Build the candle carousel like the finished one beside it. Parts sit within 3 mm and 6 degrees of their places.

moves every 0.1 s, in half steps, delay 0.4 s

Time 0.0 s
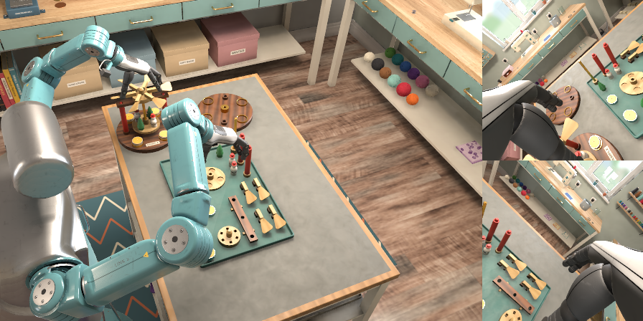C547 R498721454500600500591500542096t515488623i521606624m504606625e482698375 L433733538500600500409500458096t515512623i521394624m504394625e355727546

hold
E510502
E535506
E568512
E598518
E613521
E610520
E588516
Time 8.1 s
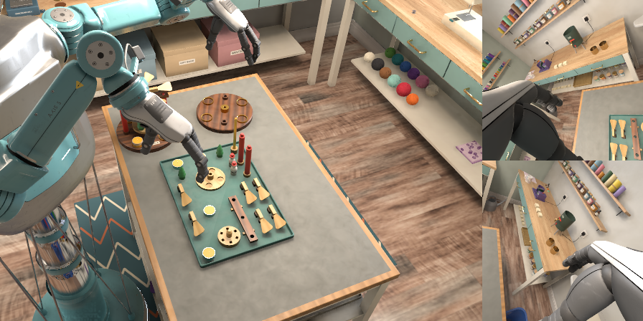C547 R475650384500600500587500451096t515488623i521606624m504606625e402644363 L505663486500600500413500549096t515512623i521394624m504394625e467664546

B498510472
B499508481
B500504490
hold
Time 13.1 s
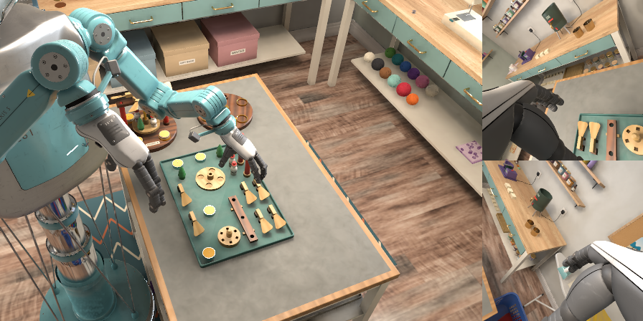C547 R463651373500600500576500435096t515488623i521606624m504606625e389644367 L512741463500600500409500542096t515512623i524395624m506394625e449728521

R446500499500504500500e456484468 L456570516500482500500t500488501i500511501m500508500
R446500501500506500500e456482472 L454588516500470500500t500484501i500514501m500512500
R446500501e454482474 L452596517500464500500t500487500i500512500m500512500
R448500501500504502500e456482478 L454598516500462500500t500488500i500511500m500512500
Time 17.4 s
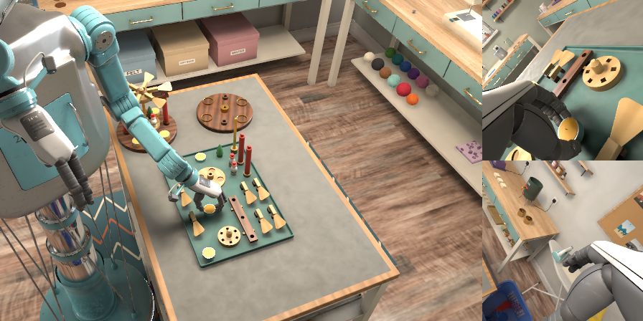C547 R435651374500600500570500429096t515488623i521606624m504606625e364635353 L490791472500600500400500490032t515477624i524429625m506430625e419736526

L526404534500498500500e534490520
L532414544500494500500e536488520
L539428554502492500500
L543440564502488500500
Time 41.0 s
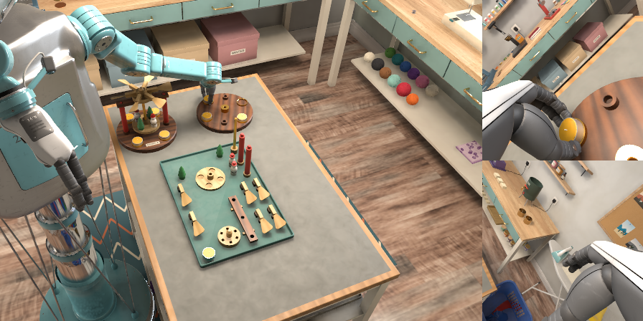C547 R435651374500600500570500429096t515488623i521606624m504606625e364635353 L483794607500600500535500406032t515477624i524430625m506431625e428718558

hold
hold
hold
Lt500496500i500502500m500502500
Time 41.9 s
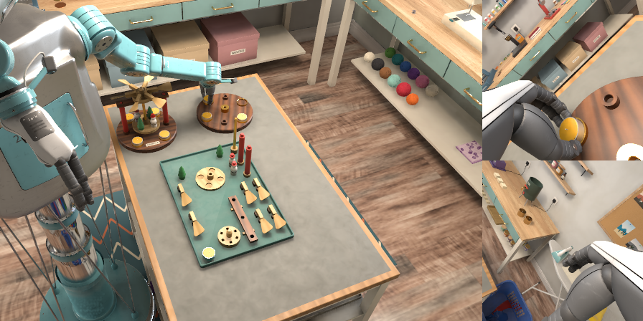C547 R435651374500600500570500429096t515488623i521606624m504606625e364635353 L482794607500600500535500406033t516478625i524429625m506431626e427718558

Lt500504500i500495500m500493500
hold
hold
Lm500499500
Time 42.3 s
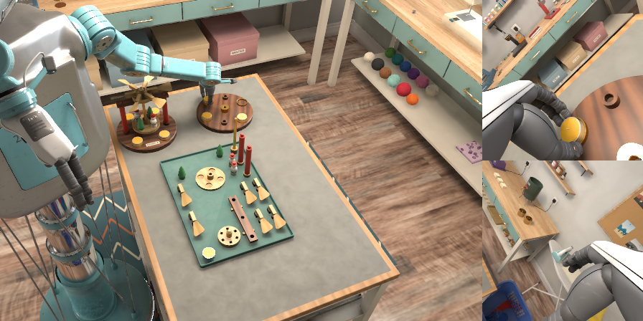C547 R435651374500600500570500429096t515488623i521606624m504606625e364635353 L482794607500600500535500406039t516481624i524426625m506427625e427718557

L500492496
L500476488
L500468466i500501500m500501500
L503468432502502498500t500499500
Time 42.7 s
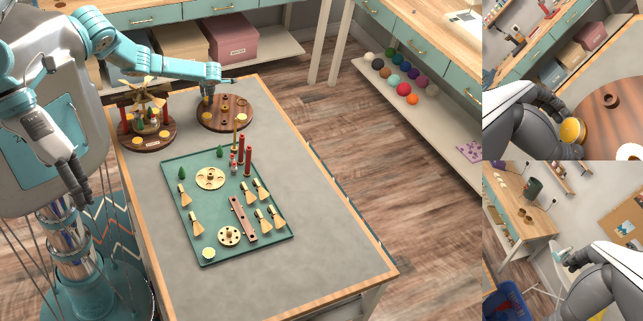C547 R435651374500600500570500429096t515488623i521606624m504606625e364635353 L482794607500600500535500406045t515483624i524423625m506422625e428718557

L503476404506506496500e460518484
L503482392508512494500
L503488388510516492500
L503492386514518490500
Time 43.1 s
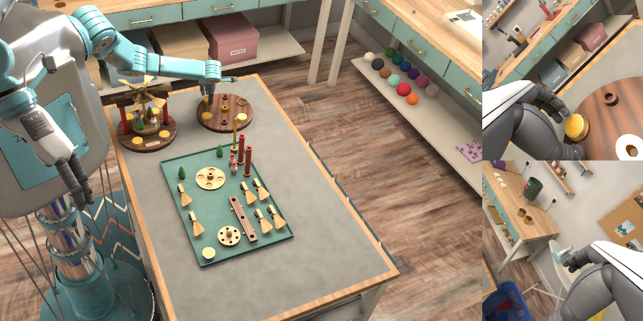C547 R435651374500600500570500429096t515488623i521606624m504606625e364635353 L483788599501600501534500406045t516483624i524423625m506423625e423720557

L505494384516518488500
L505496384518520488500e482520468
L503496386520520488500e490520468
L503498386520520488500e498522462
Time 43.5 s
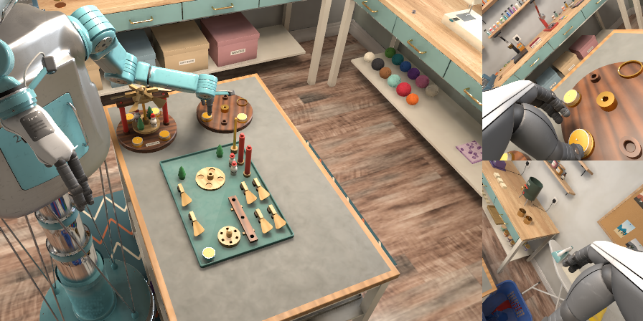C547 R435651374500600500570500429096t515488623i521606624m504606625e364635353 L484785574509599510523508403044t516482624i524423626m506423625e414724552

L505498386518520490500e506522456
L505498386518520492500e512522452
L505498388516520494500e507526438
L503498388514520498500e503528428
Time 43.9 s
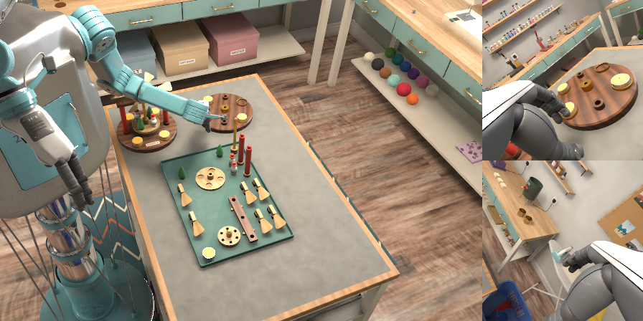C547 R435651374500600500570500429096t515488623i521606624m504606625e364635353 L485784553518596521512519403044t516482624i524423626m506423625e412729544

L505498388510518502500
L505498388508518504500
L507498390504520506500
L507496392500520510500
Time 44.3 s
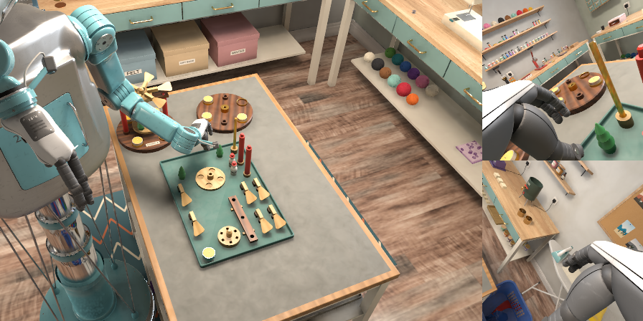C547 R435651374500600500570500429096t515488623i521606624m504606625e364635353 L486783527527592530497532405044t516482624i524423626m506423625e414734532

L507496392496520514500
L507496390492520516500
L507496390490520518500e529498440
L507496392488520520500e529496442
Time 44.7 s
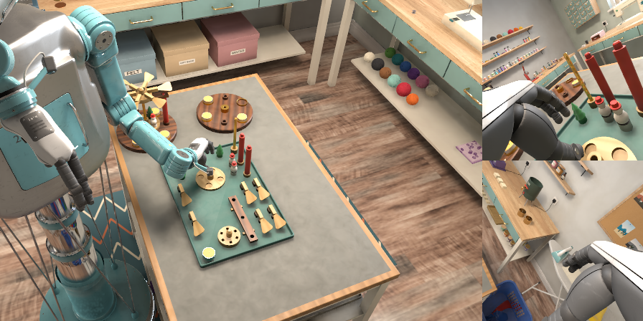C547 R435651374500600500570500429096t515488623i521606624m504606625e364635353 L487783507526592529484534407044t516482624i524423626m506423625e418737518

L507496392486520520500e527492440
L507496392484520518500
L509498392484520518500
L509500392484520518500e531484440
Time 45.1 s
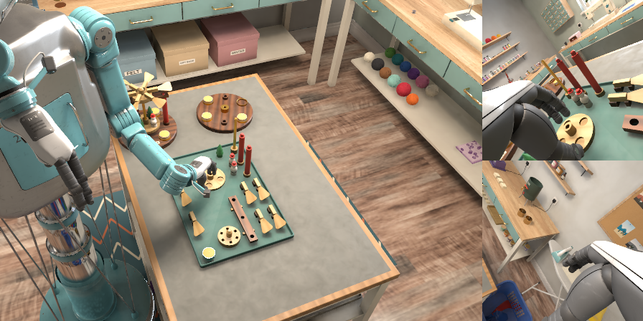C547 R435651374500600500570499429096t515488623i521606624m504606625e364635353 L488782483518596520467525409044t516482624i524423626m506423625e424737505

L507500390484518514500e541478444
L507502390488516512500e551470447
L507506398490512508500e553464445
L505508412494508506500e547462446
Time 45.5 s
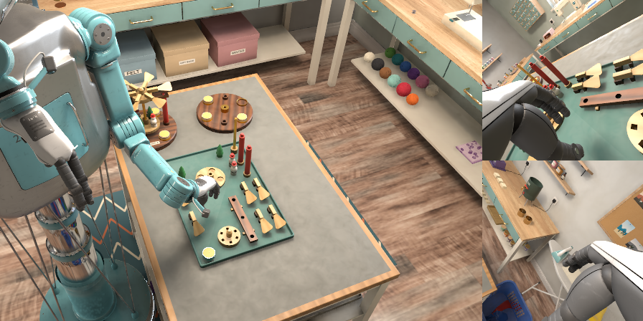C547 R435651374500600500570500429096t515488623i521606624m504606625e364635353 L489782460507599508452510413044t516482624i524423626m506423625e429734492

L503512430e535462452
L502514454496502502500e526472464
L502512476e516482482
L502506492498500500500e508494494
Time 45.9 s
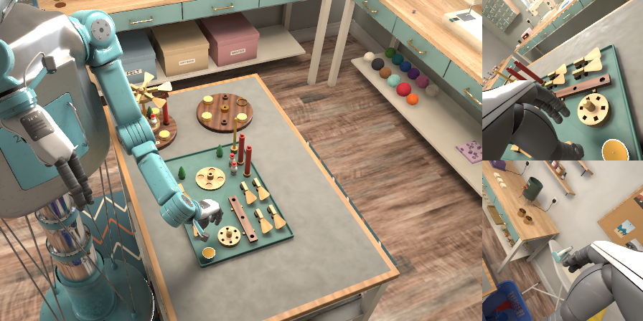C547 R435651374500600500570500429096t515488623i521606624m504606625e364635353 L491783437500600501444501417044t516482624i524423626m506423625e440727480

hold
hold
hold
L500520500
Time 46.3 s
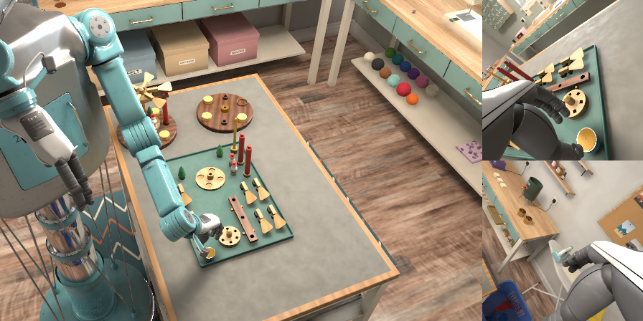C547 R435651374500600500570500429096t515488623i521606624m504606625e364635353 L491785432500600500443500418044t516482624i524423626m506423625e444723475

L500538500e508490492
L500548500e512486488
L502548500e512482482
L500540500t500496499i499503499m500502499e506482478
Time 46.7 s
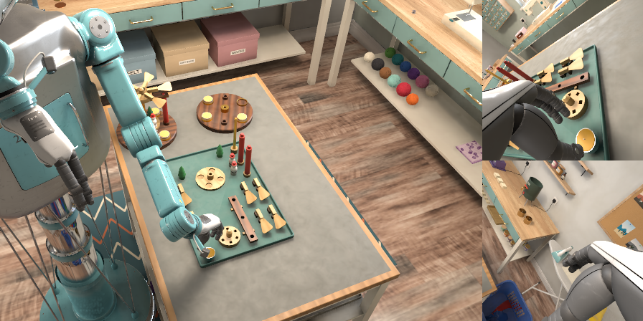C547 R435651374500600500570500429096t515488623i521606624m504606625e364635353 L491788432500600500443500418044t516482624i524423626m506423625e444723474

L500526500t499499500i500502500m500502500e504486482
L498514500t500496500i500502500m500502500
Lt500493499i500503500m500503499
Lt500501500i500499500m500501500
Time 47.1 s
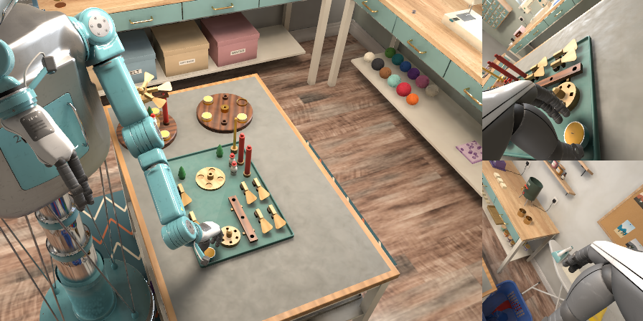C547 R435651374500600500570500429096t515488623i521606624m504606625e364635353 L491796432500600500443500418043t516482624i524424625m506424625e446719470

L500500500i500499500m500499500
hold
Lt500500501i500501500m500501500
Lt500495500i500505500m500504500
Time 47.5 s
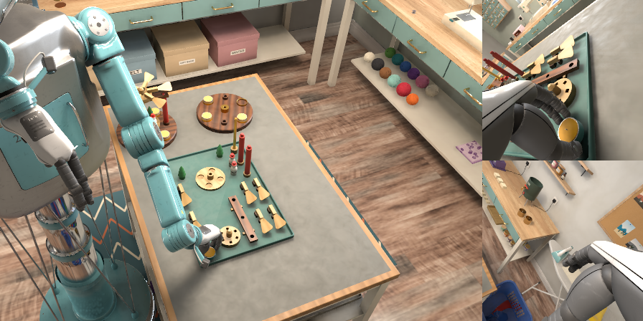C547 R435651374500600500570500429096t515488623i521606624m504606625e364635353 L491798432500600500443500418035t516477624i524427625m506427625e446718469

hold
Lt500494500i500505500m500504500
Lt499500500i499500500m500504500
Lt500499500i500501500m500501500
Lt500495499i499503500m500501500
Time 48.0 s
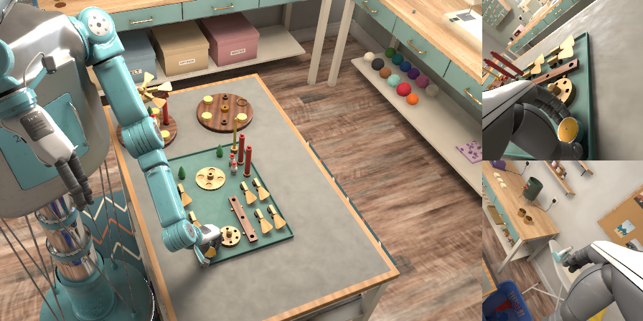C547 R435651374500600500570500429096t515488623i521606624m504606625e364635353 L491798432500600500443500418035t515478625i524428625m506428625e446718469

Lt501490498i500504499m500502499
Lt501491498
Lt501491498i500505499m500504499
hold
L502484502
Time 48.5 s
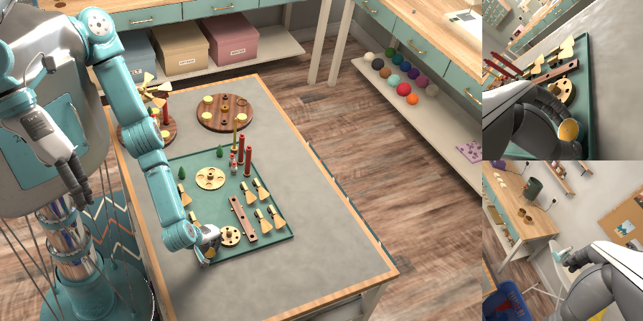C547 R435651374500600500570500429096t515488623i521606624m504606625e364635353 L491798432500600500443500418033t515477625i524430626m506429625e446718469

L502462504i499505499e516512534
L506440516e525520556
L508426532e527522568
L515424552e529520580
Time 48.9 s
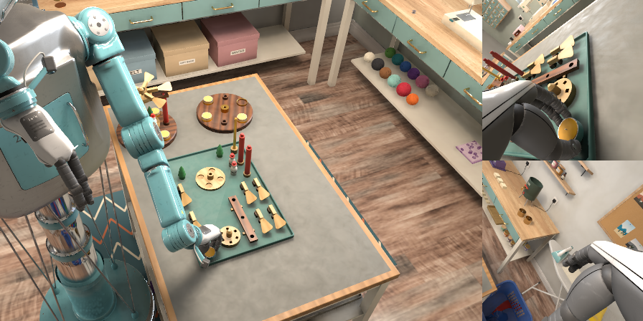C547 R435651374500600500570500429096t515488623i521606624m504606625e364635353 L491798432500600500443500418031t515476624i524430625m507429625e446719470

L521426570e527516584
L523440572e509518574
L523456562500502500500e464532540
L521468558e444536521
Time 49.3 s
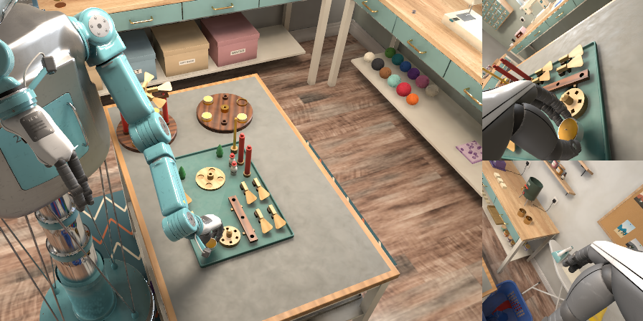C547 R435651374500600500570500429096t515488623i521606624m504606625e364635353 L493783438500600499443500418031t515476624i524430625m507430625e451723484

L519472564e450530521
L525466582e464522534
L531464598e477516548
L533464606502502500500e491510560
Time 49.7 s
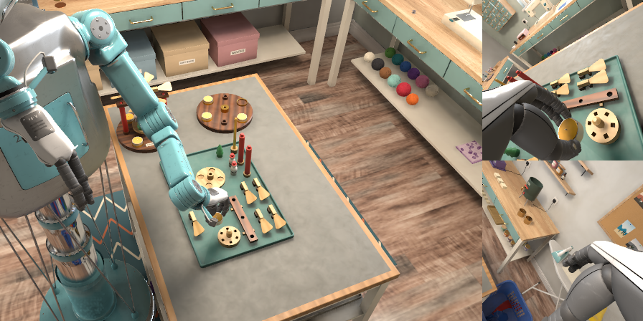C547 R435651374500600500570500429096t515488623i521606624m504606625e364635353 L497773450500600499442499418031t515476624i524430625m507430625e447729495

L533468604e497506562
L533470602502502500500e489506550
L533472604e478508534
L531474606e476506528
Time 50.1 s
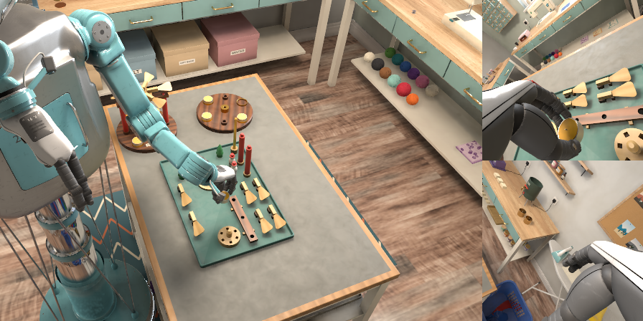C547 R435651374500600500570500429096t515488623i521606624m504606625e364635353 L502766468500600499442499418031t515476624i524430625m507430625e442732505

L529474608502502498500e488500540
L529474608e499494556
L525474608e505490564
L521474608500502500500
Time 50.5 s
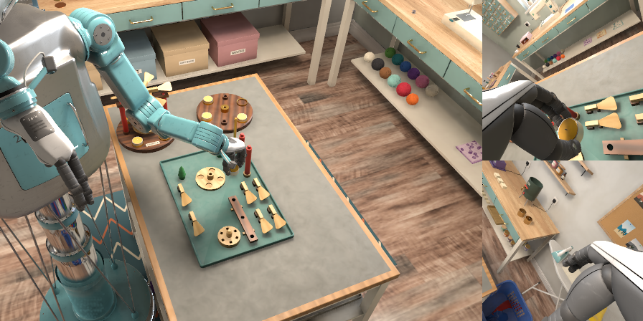C547 R435651374500600500570500429096t515488623i521606624m504606625e364635353 L510759492499600499441499419031t515476624i524430625m507430625e439733513

L519474608
L515474610502502500500
L513474610
L509472610502502500500
